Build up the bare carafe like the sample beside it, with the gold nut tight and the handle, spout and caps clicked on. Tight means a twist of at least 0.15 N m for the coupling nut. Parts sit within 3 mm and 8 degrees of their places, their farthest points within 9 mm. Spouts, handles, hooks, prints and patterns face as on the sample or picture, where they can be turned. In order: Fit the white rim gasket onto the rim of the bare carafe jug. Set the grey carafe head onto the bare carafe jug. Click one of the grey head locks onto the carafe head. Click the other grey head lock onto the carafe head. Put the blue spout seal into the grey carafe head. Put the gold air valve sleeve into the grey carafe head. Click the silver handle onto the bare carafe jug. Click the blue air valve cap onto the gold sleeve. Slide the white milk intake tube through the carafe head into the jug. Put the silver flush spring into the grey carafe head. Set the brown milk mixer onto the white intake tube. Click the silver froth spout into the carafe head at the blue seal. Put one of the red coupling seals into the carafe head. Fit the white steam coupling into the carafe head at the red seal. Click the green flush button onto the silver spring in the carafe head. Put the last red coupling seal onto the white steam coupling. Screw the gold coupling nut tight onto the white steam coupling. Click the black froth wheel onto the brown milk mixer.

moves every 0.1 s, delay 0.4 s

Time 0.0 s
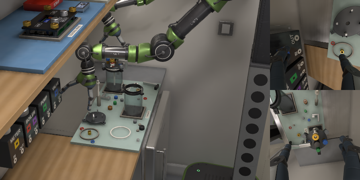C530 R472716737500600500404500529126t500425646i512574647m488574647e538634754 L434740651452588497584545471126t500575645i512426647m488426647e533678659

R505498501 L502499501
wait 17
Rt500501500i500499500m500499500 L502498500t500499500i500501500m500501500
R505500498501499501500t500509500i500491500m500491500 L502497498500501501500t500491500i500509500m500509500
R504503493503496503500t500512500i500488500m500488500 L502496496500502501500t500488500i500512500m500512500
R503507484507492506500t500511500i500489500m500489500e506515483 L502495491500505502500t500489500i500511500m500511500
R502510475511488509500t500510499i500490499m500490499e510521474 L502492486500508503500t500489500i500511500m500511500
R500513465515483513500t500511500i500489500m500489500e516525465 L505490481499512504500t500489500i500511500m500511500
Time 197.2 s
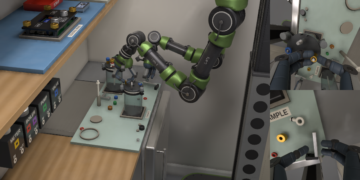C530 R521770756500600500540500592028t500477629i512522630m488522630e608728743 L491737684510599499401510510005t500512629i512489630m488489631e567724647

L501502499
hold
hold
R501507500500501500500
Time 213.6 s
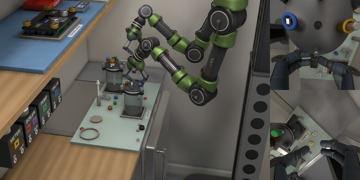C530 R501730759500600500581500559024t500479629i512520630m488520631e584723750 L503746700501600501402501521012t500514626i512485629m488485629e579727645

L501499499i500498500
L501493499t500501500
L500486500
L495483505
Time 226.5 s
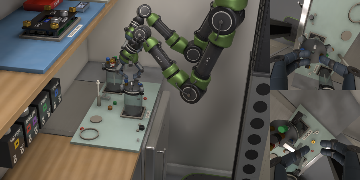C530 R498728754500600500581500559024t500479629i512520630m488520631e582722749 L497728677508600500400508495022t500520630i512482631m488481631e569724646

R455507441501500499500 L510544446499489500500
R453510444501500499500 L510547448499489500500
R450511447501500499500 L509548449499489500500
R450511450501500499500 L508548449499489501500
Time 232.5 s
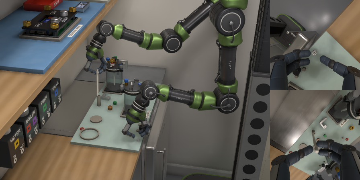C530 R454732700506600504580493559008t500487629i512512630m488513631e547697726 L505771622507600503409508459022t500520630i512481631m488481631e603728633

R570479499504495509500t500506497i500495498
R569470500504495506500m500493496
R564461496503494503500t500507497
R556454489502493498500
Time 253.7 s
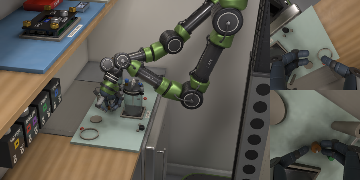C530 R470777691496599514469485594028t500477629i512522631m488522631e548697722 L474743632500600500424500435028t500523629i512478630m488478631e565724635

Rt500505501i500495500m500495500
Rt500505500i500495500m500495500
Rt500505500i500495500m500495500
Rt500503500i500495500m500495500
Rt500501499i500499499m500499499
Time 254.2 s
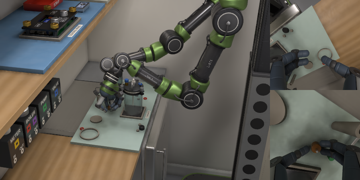C530 R470777691496599514469485594022t500480630i512518631m488518631e548697722 L474743632500600500424500435028t500523629i512478630m488478631e565724635

Rt500504497i500498498m500498498
Rt500505497
Ri500497498m500497498
R501494501i500497499
R502486501
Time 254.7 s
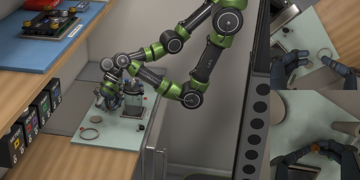C530 R470777691495599514469485594016t500482630i512515631m488515632e548697722 L474743632500600500424500435028t500523629i512478630m488478631e565724635

R503472500500503500500
R506459499499507500500
R510449499499513500500
R514443499499518500500
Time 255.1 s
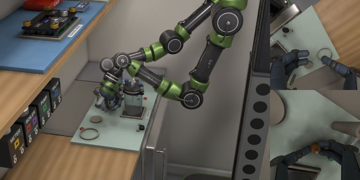C530 R470778691496599514469485594015t500483629i512515630m488515631e548697722 L474743632500600500424500435028t500523629i512478630m488478631e565724635

R516442499499522500500
R516443499499524500500
R516445499499525500500
R516446499499525499500
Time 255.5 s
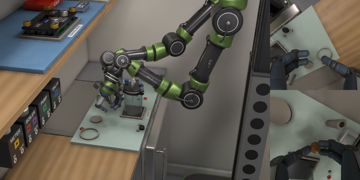C530 R471767690496599514475486596015t500483629i512515630m488515631e552702723 L474743632500600500424500435028t500523629i512478630m488478631e565724635

R518449498499525499500
R520452497500524499500
R523458495500525499500
R527464493501525499500
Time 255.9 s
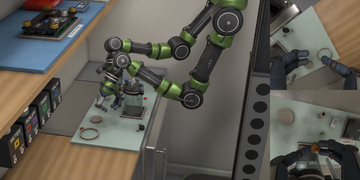C530 R476748690499599513500487599015t500483629i512515630m488515631e558707724 L474743632500600500424500435028t500523629i512478630m488478631e565724635

R530471491501525499500
R533477489501524500500
R534483488501522500500
R532489489501520500500
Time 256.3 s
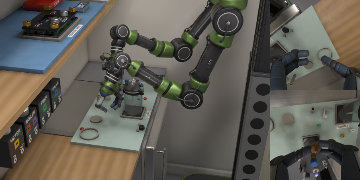C530 R482733689504599512527488595015t500483629i512515630m488515631e561709723 L474743632500600500424500435028t500523629i512478630m488478631e565724635

R527493490501516499500
R521497493501513499500
R514501495
R509507498500505500500
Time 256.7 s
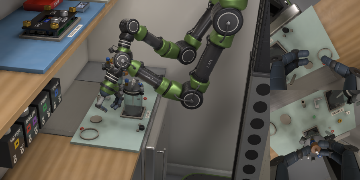C530 R492724686507599511552487585015t500483629i512515630m488515631e566712721 L474743632500600500424500435028t500523629i512478630m488478631e565724635

R504508499500502500500
R502507501
R501504501
R502503501
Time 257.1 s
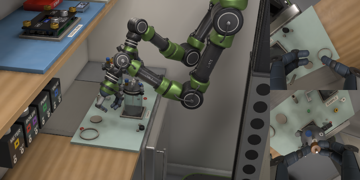C530 R499723683510599511565485575015t500483629i512515630m488515631e570714719 L474743632500600500424500435028t500523629i512478630m488478631e565724635

hold
hold
hold
R501499501
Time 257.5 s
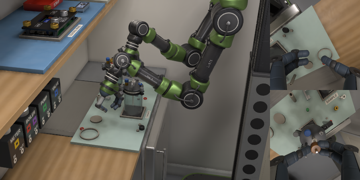C530 R500725682510599511566485574015t500483629i512515630m488515631e571715720 L474743632500600500424500435028t500523629i512478630m488478631e565724635

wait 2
R501501501t500506498i500495498m500495498
R501503501501500500500t500507497i500493497m500493497
R502505502501500499500
R502506502t500507496
R502507502501500499500
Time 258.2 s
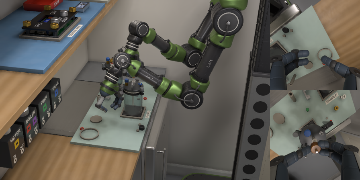C530 R500726682510599511566485574015t500483629i512515630m488515631e572715720 L474743632500600500424500435028t500523629i512478630m488478631e565724635

R502507502
R501507501
R501507501
R501507500
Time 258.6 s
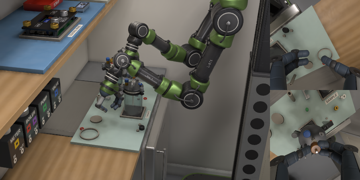C530 R500728683511599512566484574014t500484629i512515630m488515630e572715720 L474743632500600500424500435028t500523629i512478630m488478631e565724635

R502507501
R502507501
R501507501
R501507501
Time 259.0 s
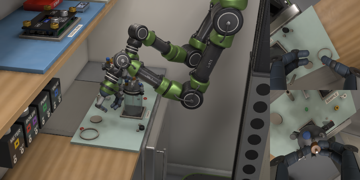C530 R500730683511599513566483574014t500484629i512515630m488515630e573716720 L474743632500600500424500435028t500523629i512478630m488478631e565724635

R501507501
R502508501
hold
hold
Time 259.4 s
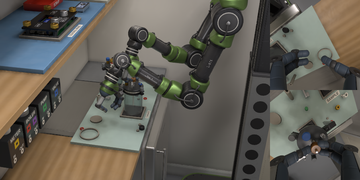C530 R500733683511599513566483574014t500484629i512515630m488515630e574716721 L474743632500600500424500435028t500523629i512478630m488478631e565724635

hold
hold
hold
R502500501t500503499i500496498m500497499
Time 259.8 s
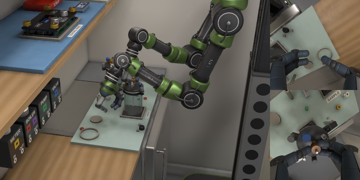C530 R500734683511599513566483574013t500484628i512515630m488515630e575717721 L474743632500600500424500435028t500523629i512478630m488478631e565724635

R501499501t500501500i500499500m500499500
R501498501t500499500i500501500m500501500
R501497501t500497500i500503500m500503500 L501499501
R502491501t500496500i500504500m500504500 L500497505500501500500
R502482501t500495500i500506500m500506500 L499495511500503500500
R504475503 L495497524501508500500
R509472507499500501500t500497501m500503500 L491500537502513499500
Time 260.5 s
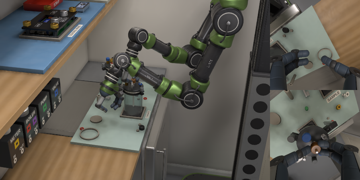C530 R500734683511599513566483574015t500483629i512516631m488516631e574717721 L474743632500600500424500435028t500523629i512478630m488478631e565724635

R521476519498499502500i500501500 L487504551502517499500
R533483531497499503500 L485507561503520499500
R544493542496499503500 L484510567503521499500
R551500548495499503500 L485512569504522500500
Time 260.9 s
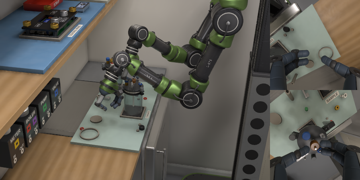C530 R500730683511599513566483574025t500478629i512521631m488521631e573716721 L473742635500600500422500437028t500523629i512478630m488478631e564724636

R554506552495499504500 L486514569504522500500
R554508552496499504500 L488515569504522500500
R553509550496499503500 L490517569504522500500
R549509547496499503500 L492518568504522501500
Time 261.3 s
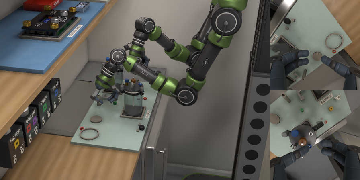C530 R508724691508599510565488575028t500477630i512522631m488522631e578719725 L468745652502600503411503454028t500523629i512478630m488478631e560722640

R543508540497499503500 L494519568504522502500
R535507532497499502500 L496520568504522502500
R525507522 L498521568505521502500
R515507513499500500500 L499521567505521502500
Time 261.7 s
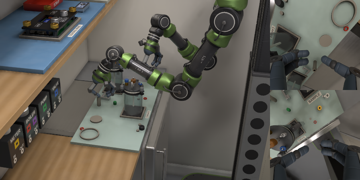C530 R525726707503600504565495576028t500477630i512522631m488522631e597727735 L463750674504600505403505478028t500523629i512478630m488478631e556720647

R508506506 L499522565505520502500
R504504502500500500500 L499521562504520502500
L500521554503517502500
L501520544503514502500
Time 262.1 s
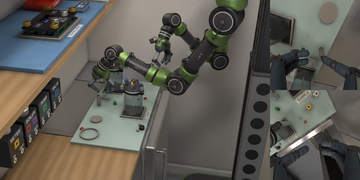C530 R537729719500600500564500577028t500477630i512522631m488522631e613729740 L461756697504600508400504502028t500523629i512478630m488478631e552717653

R501500500 L501518529503509502500
L501515516502505501500
L501510506
L501507502
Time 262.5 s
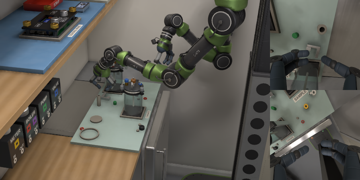C530 R539730721500600500564500577028t500477630i512522631m488522631e617729741 L461763717505599511403502524028t500523629i512478630m488478631e548712661

hold
hold
hold
hold
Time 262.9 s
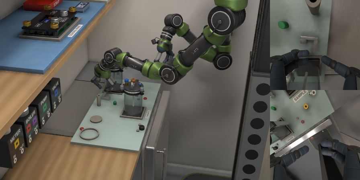C530 R539730721500600500564500577028t500477630i512522631m488522631e617729741 L461768725505599513405500532028t500523629i512478630m488478631e547710664

L501499499500501500500
hold
hold
hold
hold
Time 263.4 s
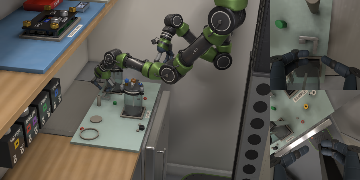C530 R539731721500600500564500577028t500477630i512522631m488522631e617729741 L461770726505599513405500532028t500523629i512478630m488478631e546710664

hold
R501500499
R501500498 L500500498
hold
hold
L501499499
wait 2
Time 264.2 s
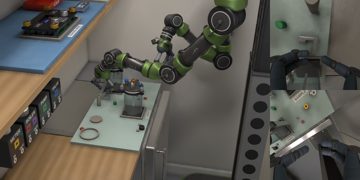C530 R539731721500600500564500577028t500477630i512522631m488522631e617729741 L461770725505599513406500533028t500523629i512478630m488478631e546710664

L501507499t500496500i500504500m500504500
L501515499t500499500i500501500m500502500
L501520499t500496498i500503499m500503498
L501519499t500499500i500501500m500501500
L500513499t500498499i500502499m500502499
Lt500499501i500501501m500501501
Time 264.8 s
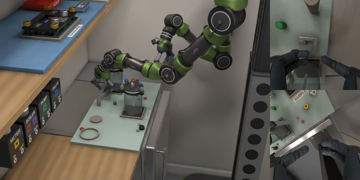C530 R539731721500600500564500577028t500477630i512522631m488522631e617729741 L460770725505599513406500533027t500523629i512479630m488478631e546710664

L501502499t500499500i500501500m500501500
L501500499t500497499i500502499m500502499
Lt500496499i500503499m500503499
Lt500500501i500500501m500500501
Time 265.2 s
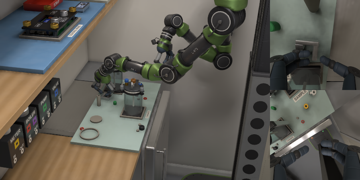C530 R539731721500600500564500577028t500477630i512522631m488522631e617729741 L460777725505599513406500533022t500520629i512481630m488481630e546709664

Lt500497501i500504501m500504501
Lt500497501m500504501
Li500505500m500505500
Lt500496500i500505500m500505500
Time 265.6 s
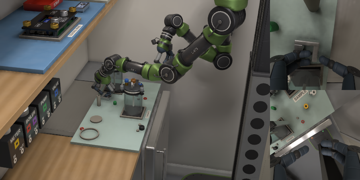C530 R539731721500600500564500577028t500477630i512522631m488522631e617729741 L460777725505599513406500533017t500517628i512483629m488483630e546709664

Lt500501500i500505500m500501500
Lt500499499i500500499m500501499
Lt500496497i500502498m500503498
Lt500493496i500503497m500505497
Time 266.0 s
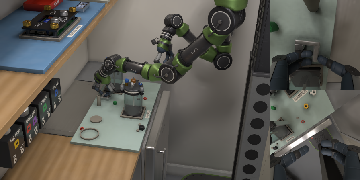C530 R539731721500600500564500577028t500477630i512522631m488522631e617729741 L460777725505599513406500533011t500515629i512486630m488486631e546709664

Lt500493496
L501497500t500494497i500504498
L501495499
L501493499
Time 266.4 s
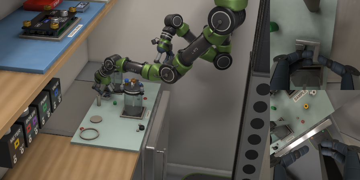C530 R539731721500600500564500577028t500477630i512522631m488522631e617729741 L460777725505599513406500533009t500514629i512488630m488487631e546709664

L501493499
hold
hold
hold
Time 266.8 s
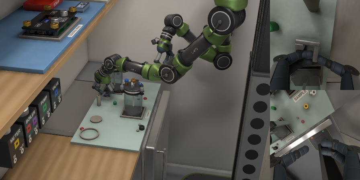C530 R539731721500600500564500577028t500477630i512522631m488522631e617729741 L460777725505599513406500533008t500513628i512488630m488488630e546709664

hold
L501497500
L501495500
L501487499
L501478499501498500500
L500464497505492497500
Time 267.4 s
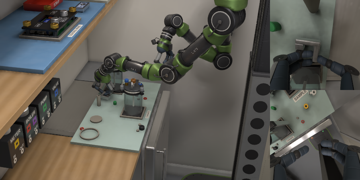C530 R539731721500600500564500577028t500477630i512522631m488522631e617729741 L460775725505599513406500533008t500513628i512488630m488488630e546709664

L499452495510485493500
L498445492516478488500
L499443492520472484500
L499446493522469480500
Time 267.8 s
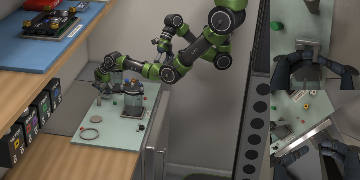C530 R539731721500600500564500577028t500477630i512522631m488522631e617729741 L460772725505599513406500533008t500513628i512488630m488488630e546710664

L500449495522468477500
L501453497521469474500
L503456500521471471500
L505458503520473469500
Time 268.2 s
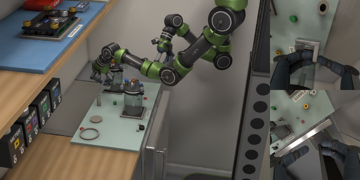C530 R539731721500600500564500577028t500477630i512522631m488522631e617729741 L460756724510595529401507513008t500513628i512488630m488488630e546711661

L506459506519475467500
L508461509519477466500
R500498499 L510463511518479464500
R497493500501499502500 L511464513518481463500
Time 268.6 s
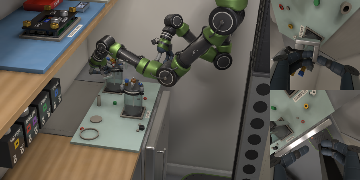C530 R539731721500600500564500577028t500477630i512522631m488522631e617729741 L460741723519580556407534483008t500513628i512488630m488488630e542709658

R493487500503498504500 L511465514517483461500
R483482500506496509500 L512466515517486460500
R474479500510494514500 L511468515517489459500
R466477501513492518500 L511470515517492458500
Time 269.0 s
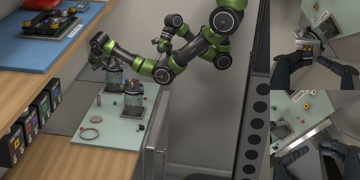C530 R538731721500600500564500577028t500477630i512522631m488522631e617729741 L463727727526557578433569472008t500513628i512488630m488488630e537706656

R462475502515490520500 L511471515517495458500
R461474502516490520500 L511474514516498460500
R462475503516490520500 L509477512515500462500
R464474503517491521500 L508482509513502467500
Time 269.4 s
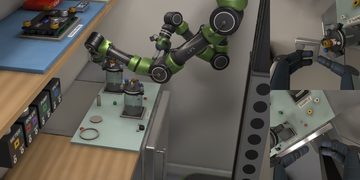C530 R534726721492600505561501579028t500477630i512522631m488522631e612728740 L466716732530527592475595480008t500513628i512488630m488488630e533703655

R466474504517491521500 L506487507511502473500
R468473504518492521500 L505494504508502482500
R470473504518492521500 L503499502505501490500t500495498m500505497
R471473504519493520500 L503502501503501495500
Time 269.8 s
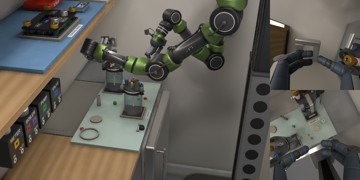C530 R522719722472594518553500584028t500477630i512522631m488522631e605728738 L469708736531499595515599496008t500513628i512488630m488488630e530700655

R471473504519493520500 L502502500
R470473504519493520500 L502501500
R469473504520494520500
R469475504520495519500 L501500500
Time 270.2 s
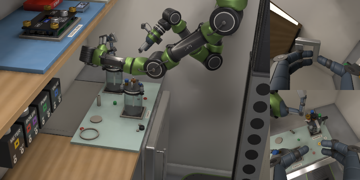C530 R509709724447578532545494589028t500477630i512522631m488522631e603728737 L470704739530478593544590507008t500513628i512488630m488488630e528698656

R468477504520496518500
R468481505518496515500
R470486506515497513500
R475493508
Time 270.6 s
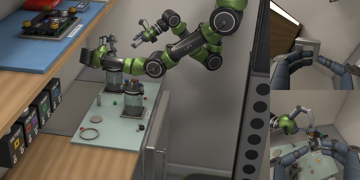C530 R498700725429557542540484590028t500477630i512522631m488522631e602727736 L470704739530476593545589508008t500513628i512488630m488488630e528697656

R482498508505499505500
R489500506
R494501504
R497500502
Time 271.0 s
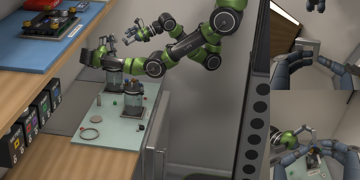C530 R487693727419534548540473587028t500477630i512522631m488522631e601727736 L470704739530476593545589508008t500513628i512488630m488488630e527697656

R499500501
hold
hold
hold
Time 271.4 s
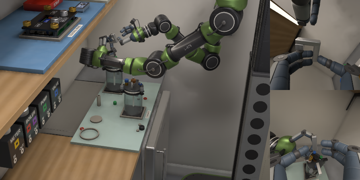C530 R482693729417528549541471586028t500477630i512522631m488522631e599727736 L470704739530477593545589508008t500513628i512488630m488488630e527697656

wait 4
L502499500
hold
hold
R493503504 L502499500
R485506508500501500500
R480507511
R480507511
